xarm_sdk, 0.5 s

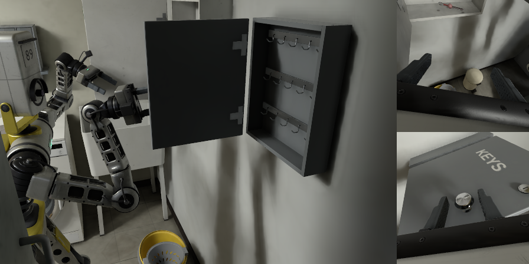R 456 -276 1392, 90 -39 21, -23 0 97, 54. L 351 236 1309, 77 -40 -50, -50 -87 -7, 110. Camera 244 -1148 1667, 32 86 -39, 94 -35 0
right.set_servo_cartesian([456.2, -275.6, 1392.2, 78.0, -5.3, 67.7])
right.set_gripper_position(418)
left.set_servo_cartesian([351.3, 235.6, 1308.9, -172.2, -59.9, -36.6])
left.set_gripper_position(850)

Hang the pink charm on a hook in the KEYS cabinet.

right.set_servo_cartesian([452.1, -273.2, 1391.9, 77.8, -4.8, 68.4])
left.set_servo_cartesian([351.3, 235.3, 1309.2, -172.2, -59.9, -36.6])
